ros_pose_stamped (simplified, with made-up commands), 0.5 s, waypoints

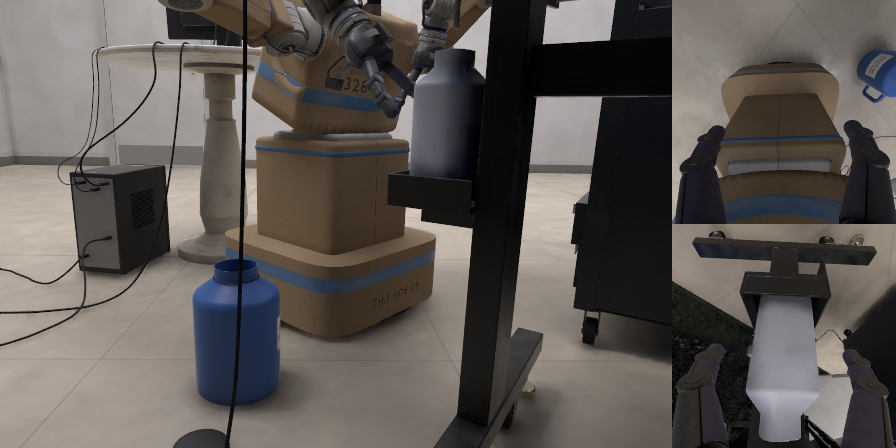R 556 -412 557, 67 11 -74, -17 99 0, 126, tips 0 -74 146, 0 74 147. L 295 -20 567, -22 0 -97, 0 -100 0, 126, tips 0 75 146, 0 -74 147. Camera 968 -1010 547, -67 71 -22, 73 69 2
right_pose: {position: {x: 0.5559, y: -0.4116, z: 0.5571}, orientation: {x: -0.079, y: 0.928, z: 0.029, w: 0.362}}
right_gripper: {position: 0.1261}
right_thumb: {thumb_x: 0.0000, thumb_y: -0.0743, thumb_z: 0.1459}
right_index: {index_x: 0.0000, index_y: 0.0740, index_z: 0.1466}
left_pose: {position: {x: 0.2948, y: -0.0199, z: 0.5671}, orientation: {x: -0.994, y: 0.000, z: 0.113, w: 0.002}}
left_gripper: {position: 0.1261}
left_thumb: {thumb_x: 0.0000, thumb_y: 0.0746, thumb_z: 0.1460}
left_index: {index_x: 0.0000, index_y: -0.0740, index_z: 0.1466}

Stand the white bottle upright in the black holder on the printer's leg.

right_pose: {position: {x: 0.5033, y: -0.4200, z: 0.5716}, orientation: {x: -0.079, y: 0.929, z: 0.030, w: 0.360}}
right_thumb: {thumb_x: 0.0000, thumb_y: -0.0742, thumb_z: 0.1460}
right_index: {index_x: 0.0000, index_y: 0.0736, index_z: 0.1467}
left_pose: {position: {x: 0.2949, y: -0.0199, z: 0.5670}, orientation: {x: -0.994, y: 0.000, z: 0.112, w: 0.002}}
